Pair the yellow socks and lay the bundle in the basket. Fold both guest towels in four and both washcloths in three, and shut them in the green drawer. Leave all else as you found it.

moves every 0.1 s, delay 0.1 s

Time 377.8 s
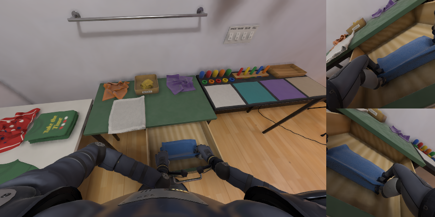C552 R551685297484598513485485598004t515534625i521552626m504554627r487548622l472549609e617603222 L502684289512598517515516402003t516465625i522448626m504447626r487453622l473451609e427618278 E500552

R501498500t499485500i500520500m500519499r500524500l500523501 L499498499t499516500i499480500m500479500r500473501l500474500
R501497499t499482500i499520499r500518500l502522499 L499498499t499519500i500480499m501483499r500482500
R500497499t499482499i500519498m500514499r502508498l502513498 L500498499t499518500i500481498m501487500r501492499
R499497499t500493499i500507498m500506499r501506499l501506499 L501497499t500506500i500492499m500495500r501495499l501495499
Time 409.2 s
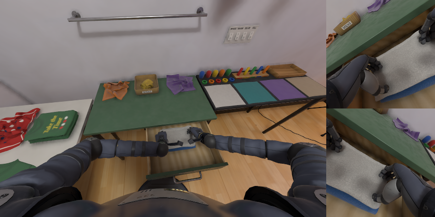C552 R546686327486599501485497599055t515511624i521581626m504582625r488582621l472584609e615593269 L501685320513599506516504401055t515488624i521418625m504418625r488417621l473416609e422614281 E500552

R499501510 L498501510
Lt499500500
Rt499501500
hold
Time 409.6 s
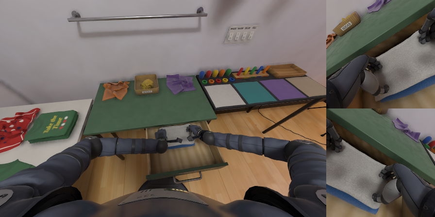C552 R545685330486599501485497599055t515512624i521582626m504582625r488582621l472584609e613593271 L500685323513599506516504401055t515488624i521418625m504418625r488417621l473416609e422613282 E500552

hold
R501497501 L500497500
R501492501501500500500 L500492500m499499500e498495504
R501484500t500501500m500502500 L500483499501500500500t500500501e495493506
R501476498502500500500 L499477497502500500500t501500500
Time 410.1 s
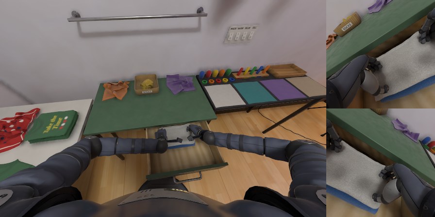C552 R545684330486599501485497599055t515512624i521582626m504582625r488582621l472584609e614592271 L500684323513599506516504401056t514488624i521418625m504417625r488417621l473416609e422612283 E500552

R502472496502500500500t501500500m500499500 L497473495m500501500
R502471495502500500500t500499500e512483496 L496471494502500500500m501501500
R503471495502500500500 L495471493
R503471496 L494472494501500501500e490491505
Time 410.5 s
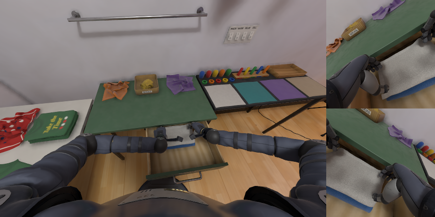C552 R546672328486599504485494599055t515512624i521582626m504583625r488582621l472584609e619586269 L499672321513599509516507401056t515488624i521418625m504417625r488417621l473416609e418610284 E500552

R502472498501500501500 L492472497501500501500e490490506
R501473499 L491472498501500500500e488490505
R501473501501500500500 L489473499501500500500
R501473503 L487474501
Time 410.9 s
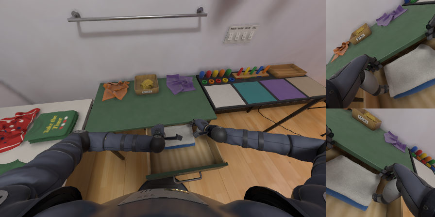C552 R547660327485599506485492599055t515512624i521582626m504582625r488582621l472584609e623579266 L496659319513599511516509402056t515488624i521418625m504418625r488417621l473416609e413606286 E500552

R501475504 L486475501
R501477504 L487477502501500500500
R501483503501500500500 L490484502
R501490503 L493491502e493492503
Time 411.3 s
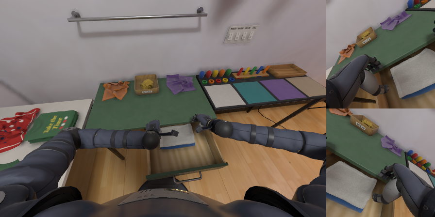C552 R548648329485599507485491598055t515512624i521582626m504582625r488582621l472584609e626574266 L490648319512598512516510402056t515488624i521418625m504418625r488417621l473416609e407601287 E500552

L497495501
hold
hold
hold
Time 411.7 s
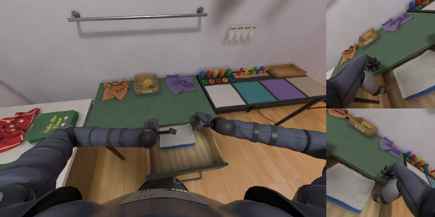C552 R548646329485599508485490598055t515512624i521582626m504582625r488582621l472584609e626573265 L488645320512598512516510402056t515488624i521418625m504418625r488417621l473416609e405599288 E500552

hold
Rt516506501i501510499m500504501r500501501
Rt542529494i502529494m500516501r499512501l499503499
Rt553553477i504546483m500543497r498527499l496510497
Rt536569460i505547475m500556484r497543489l491526487
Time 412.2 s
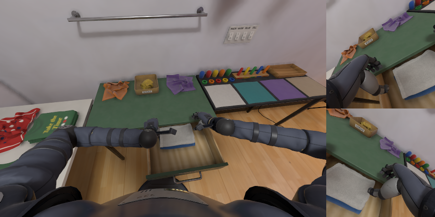C552 R548646329485599508485490598054t556537619i523611620m504602627r487596622l471588608e626573265 L488645320512598512516510402056t515488624i521418625m504418625r488417621l473416609e405599288 E500552

Rt501566455i503528482m500546480r496547477l490531480
Rt486542470r497528483l493524482
Rt484521485i501506494m501510491l497511490
Rt493506497m501507493r499506494l499505495
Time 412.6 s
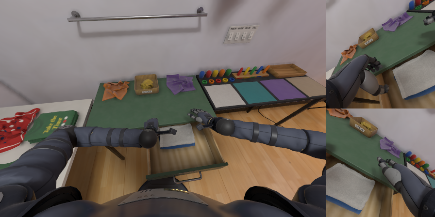C552 R548646329485599508485490598028t561600576i526639602m504647608r483639603l462619589e626573265 L488645320512598512516510402056t515488624i521418625m504418625r488417621l473416609e405599288 E500552

Rt496503499r500506494l499503497
R500500503t498500501i500502497m500503497r500504496
R500500507t498501500r500502498
R501501514501501500500i500501499
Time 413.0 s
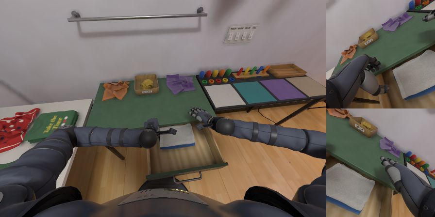C552 R548646330485599508485490598030t556604575i527644597m505653602r482644598l461622586e626573266 L488645320512598512516510402056t515488624i521418625m504418625r488417621l473416609e405599288 E500552

R502503521i500499501e494501511
R501504528501502500500t501500500e491501516
R501505533502502500500
R501506535502502500500t499500500
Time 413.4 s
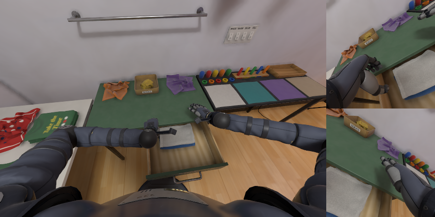C552 R548647341485598510487489599029t556604574i527643597m505653602r482645597l461622586e623574270 L488646320512598512516510402056t515488624i521418625m504418625r488417621l473416609e405599288 E500552

R502505536502503499500t497501500
R502505536502503499500
R501506536502502500500t499500500
R501506536502502500500t501499500e484503519
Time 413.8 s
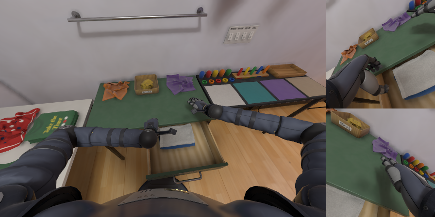C552 R549650357486598512491486599028t554605574i527643597m505653602r482645597l461622586e617577278 L488646320512598512516510402056t515488624i521418625m504418625r488417621l473416609e405599288 E500552

R502506536503503499500e483502520
R502506536t501500500e481504519
R501506537502502500500e479505519
R501506537502502500500
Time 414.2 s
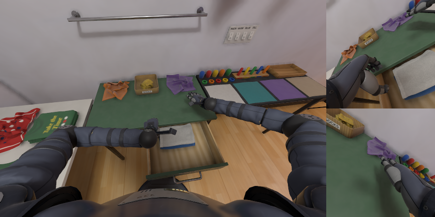C552 R550653374487598515494484598029t556604574i527643597m505653602r482645597l461622586e610578287 L488646320512598512516510402056t515488624i521418625m504418625r488417621l473416609e405599288 E500552

R501507537502502499500
R501507536502502499500
R500509534502502499500
R500511532502502500500
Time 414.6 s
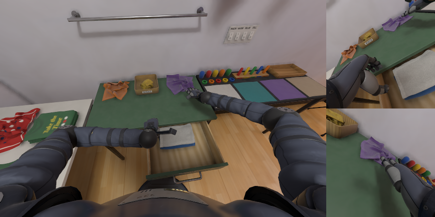C552 R550656390488598518497482598029t555604574i527643597m505653602r482645597l461622586e598580295 L488646320512598512516510402056t515488624i521418625m504418625r488417621l473416609e405599288 E500552

R500513530502502500500
R500514524
R500514518
R500511512
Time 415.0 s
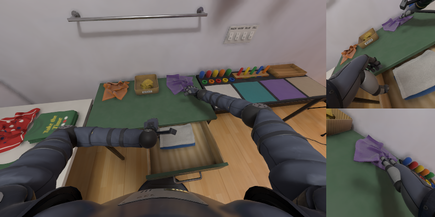C552 R550663403489597520499480598029t555604574i527643597m505653602r482645597l461622586e580583303 L488646320512598512516510402056t515488624i521418625m504418625r488417621l473416609e405599288 E500552

R500506508 L500500500
R501503504
hold
hold
